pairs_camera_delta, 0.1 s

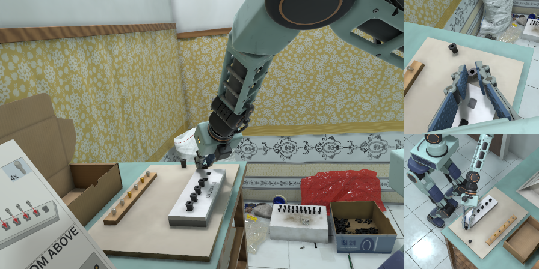R 7 74 929, -20 46 87, 93 -20 32, 20. Base. Camera 396, -11 -95 -29

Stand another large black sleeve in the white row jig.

position x=-1 y=-7 z=-2 grip=-20 | base forward=+0 left=+0 turn_left=+0.0
